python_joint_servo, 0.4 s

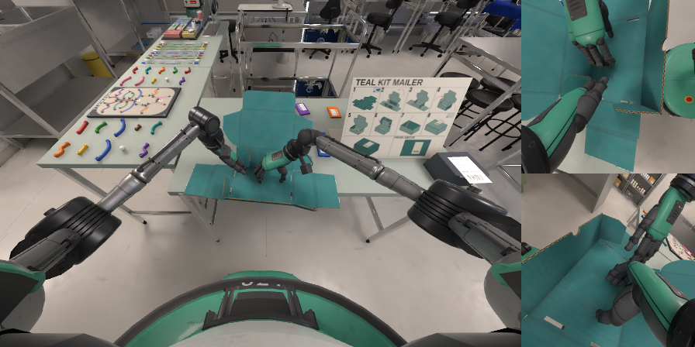R joints 51 30 -65 78 86 -62 -55, 468 -40 797, -6 1 -100, 4 100 0, 60, tips 13 9 124, 21 85 125, 4 82 124, -12 86 121, -27 86 110. L joints 42 27 -45 92 46 -95 -15, 458 142 843, -28 42 -86, -49 71 50, 29, tips 56 -104 74, 27 -143 97, 5 -152 105, -18 -145 97, -40 -122 85. Torso joints 296. Base. Head 0 50. Camera 106 0 1342, 59 0 -81, 0 -100 0
right.servo_j([0.892, 0.525, -1.126, 1.366, 1.507, -1.074, -0.959])
right.gripper.move(0.060)
right.move_thumb(0.013, 0.009, 0.124)
right.move_index(0.021, 0.085, 0.125)
right.move_middle(0.004, 0.082, 0.124)
right.move_ring(-0.012, 0.086, 0.121)
right.move_little(-0.027, 0.086, 0.110)
left.servo_j([0.734, 0.478, -0.777, 1.598, 0.802, -1.659, -0.267])
left.gripper.move(0.029)
left.move_thumb(0.056, -0.104, 0.074)
left.move_index(0.027, -0.143, 0.097)
left.move_middle(0.005, -0.152, 0.105)
left.move_ring(-0.018, -0.145, 0.097)
left.move_little(-0.040, -0.122, 0.085)
torso.move(0.296)
base.move(0.000, 0.000, 0.000)
head.move(-0.001, 0.873)

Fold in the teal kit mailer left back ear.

right.servo_j([0.880, 0.520, -1.127, 1.344, 1.515, -1.068, -0.976])
right.gripper.move(0.061)
right.move_thumb(0.015, 0.009, 0.125)
right.move_middle(0.004, 0.085, 0.125)
right.move_little(-0.028, 0.087, 0.109)
left.servo_j([0.733, 0.490, -0.772, 1.600, 0.816, -1.655, -0.296])
left.gripper.move(0.032)
left.move_index(0.027, -0.143, 0.096)
left.move_middle(0.004, -0.159, 0.091)
left.move_little(-0.040, -0.122, 0.086)
